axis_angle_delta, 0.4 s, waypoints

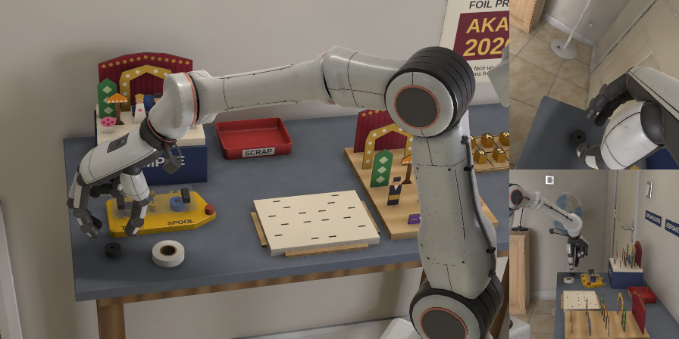R 656 100 67, 0 1 -100, 87 49 0, 42, tips 21 35 177, 34 98 178, 9 98 178, -14 58 93, -31 57 83. Camera -136 987 1025, 41 -71 -58, -85 -52 4

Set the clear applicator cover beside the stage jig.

position: 0.1 -0.3 1.3; rotation: -0.04 0.24 0.97 0.5; gripper: 6.3; thumb: 0.0 -1.3 0.0; index: 0.0 1.2 -0.1; middle: 0.0 1.2 -0.1; ring: 0.0 -0.1 0.1; little: 0.1 -0.2 0.2
